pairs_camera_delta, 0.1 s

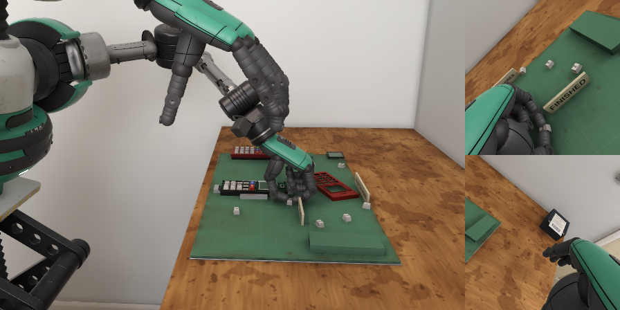R -12 -43 490, 0 95 31, 100 2 -6, 96, tips 15 -12 123, 21 106 124, 4 106 125, -13 107 122, -28 104 102. L 114 94 877, 0 95 30, -98 -6 18, 0, tips 18 -35 107, 19 -55 109, 7 -44 74, -10 -40 66, -21 -39 59. Base. Camera 365, 0 -95 -31

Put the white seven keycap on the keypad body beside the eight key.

R: position x=+0 y=+0 z=+0 | L: position x=+0 y=+0 z=+0 thumb thumb_x=+0 thumb_y=+0 thumb_z=-2 index index_x=+0 index_y=+0 index_z=-2 middle middle_x=+0 middle_y=+0 middle_z=-3 ring ring_x=+0 ring_y=+0 ring_z=-3 little little_x=+0 little_y=+0 little_z=-2 | base forward=+0 left=+0 turn_left=+0.0
